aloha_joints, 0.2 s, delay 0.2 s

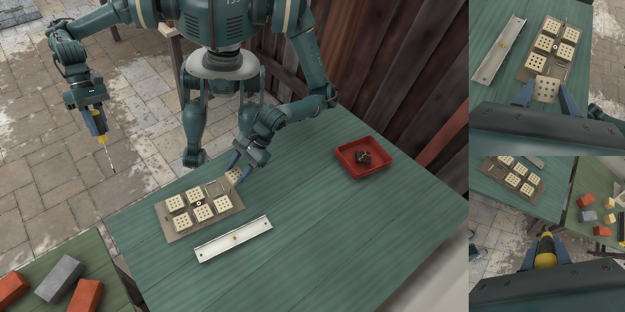R joints 18 68 -9 127 70 -74 145, 448 -293 209, 55 26 -79, 82 -33 46, 27. L joints 27 30 -34 111 -134 76 -5, 484 95 82, 40 -46 -80, -76 -65 0, 46. Torso joints 425. Base. Camera 964 131 837, -59 -5 -81, -8 100 0
[0.465, 0.522, -0.594, 1.943, -2.342, 1.329, -0.096, 0.42, 0.312, 1.194, -0.157, 2.218, 1.216, -1.283, 2.530, 0.25, 0.425, 0.000, 0.000, 0.000]

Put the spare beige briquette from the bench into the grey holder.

[0.560, 0.370, -0.693, 1.761, -2.317, 1.299, -0.247, 0.37, 0.313, 1.194, -0.156, 2.220, 1.217, -1.284, 2.531, 0.00, 0.425, 0.000, 0.000, 0.000]
